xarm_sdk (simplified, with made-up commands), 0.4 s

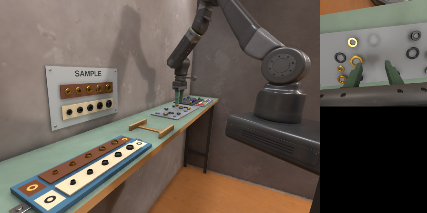R 575 40 62, -1 1 -100, -47 88 1, 48. Base. Camera -217 654 244, 83 -51 -22, -51 -86 5
arm.set_servo_cartesian([574.8, 39.7, 62.3, 179.5, -0.2, -152.0])
arm.set_gripper_position(374)
base.move(0.0, 0.0, 0.0)

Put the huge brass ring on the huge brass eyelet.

arm.set_servo_cartesian([600.2, 0.7, 44.4, 179.9, -0.1, -148.5])
base.move(0.1, -0.2, 0.0)
